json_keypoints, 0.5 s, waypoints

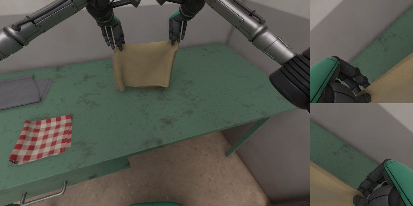R 699 -109 1061, 3 4 -100, 99 16 4, 0, tips 16 42 123, 16 58 126, 4 54 124, -12 49 122, -28 50 109. L 668 108 1058, 4 -4 -100, -100 -6 -3, 2, tips 18 -39 124, 26 -56 126, 4 -56 126, -13 -48 122, -27 -51 109. Base. Head -3 42. Camera 130 -4 1312, 67 -4 -75, -5 -100 1
{"right": {"points": [694.6, -114.4, 1180.8, 688.9, -111.0, 1060.5, 708.6, -107.8, 1061.3], "thumb": [16.2, 41.8, 122.9], "index": [16.2, 57.7, 126.0], "middle": [4.5, 54.2, 124.5], "ring": [-12.4, 48.7, 121.6], "little": [-27.7, 50.4, 109.4]}, "left": {"points": [664.0, 112.7, 1177.6, 657.4, 107.0, 1057.5, 679.2, 108.4, 1058.2], "thumb": [17.9, -39.3, 123.6], "index": [26.0, -56.0, 125.8], "middle": [3.7, -56.3, 126.2], "ring": [-12.7, -48.2, 121.9], "little": [-27.1, -50.9, 108.9]}, "base": [0.0, 0.0, 0.000], "head": [-0.051, 0.734]}

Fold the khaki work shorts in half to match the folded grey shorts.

{"right": {"points": [635.8, -122.1, 1135.9, 641.3, -117.1, 1015.7, 660.8, -113.9, 1018.4], "thumb": [19.4, 67.7, 110.2], "index": [19.4, 36.9, 117.4], "middle": [4.4, 47.6, 120.9], "ring": [-12.4, 48.6, 121.6], "little": [-27.6, 50.3, 109.4]}, "left": {"points": [605.2, 106.1, 1133.6, 610.6, 102.2, 1013.3, 630.4, 103.5, 1015.8], "thumb": [19.1, -68.1, 109.6], "index": [20.1, -38.1, 117.8], "middle": [4.4, -46.1, 120.7], "ring": [-12.6, -48.1, 121.9], "little": [-27.1, -49.9, 108.9]}, "base": [-0.2, 0.1, 0.000], "head": [-0.049, 0.732]}
